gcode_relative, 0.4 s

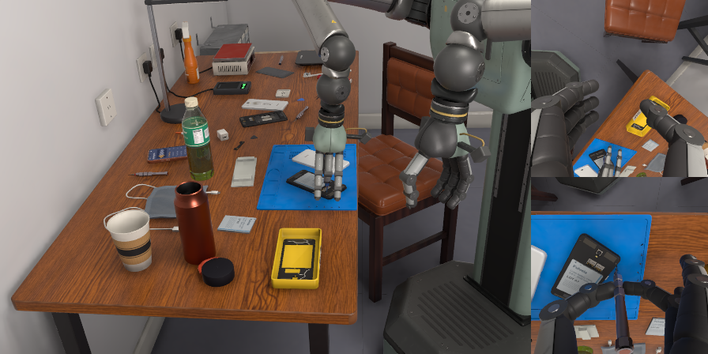R 464 -91 66, 8 -5 -100, 47 88 0, 5, tips 0 -13 129, 23 81 144, 0 10 131, -23 81 144. L 472 292 216, 18 0 -98, 98 -1 18, 52, tips 0 36 145, 23 -34 146, 0 -34 146, -23 -34 146. Base. Camera 1056 971 770, -33 -80 -49, -90 42 -8

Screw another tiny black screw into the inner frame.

T1 G91 G1 X-3.7 Y0.0 Z-0.5 A0.2 B0.0 C51.2 S0.0
T2 G91 G1 X0.0 Y0.0 Z0.0 A0.0 B0.0 C0.0 S52.3
